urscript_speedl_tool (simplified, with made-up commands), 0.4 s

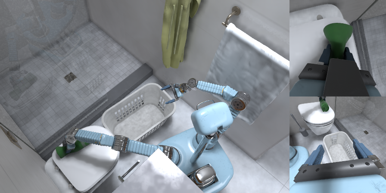R 152 1560 883, -84 53 -11, -29 -27 92, 94. L -543 1740 557, -41 90 -13, -32 0 95, 44. Camera 2301, 0 87 49, 100 0 0

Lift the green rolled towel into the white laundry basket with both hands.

right: speedl(in_tool([0.030, -0.028, 0.150, 0.14, -0.34, -0.38]), a=5)
right: rq_move(0)
left: speedl(in_tool([-0.130, 0.017, -0.061, 0.10, -0.01, -0.20]), a=5)
left: rq_move(159)
